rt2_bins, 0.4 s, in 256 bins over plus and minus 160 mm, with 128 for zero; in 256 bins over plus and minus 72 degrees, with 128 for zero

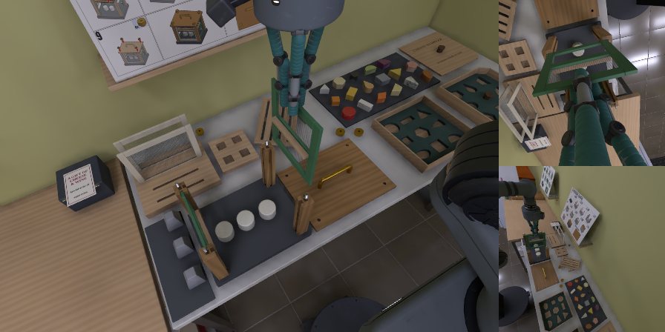R 454 89 376, -1 0 -100, -86 -50 1, 11. Base. Camera 192 273 670, 53 -19 -82, -46 -89 -9

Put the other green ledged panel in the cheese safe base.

0 128 134 124 128 128 128 250 128 128 128
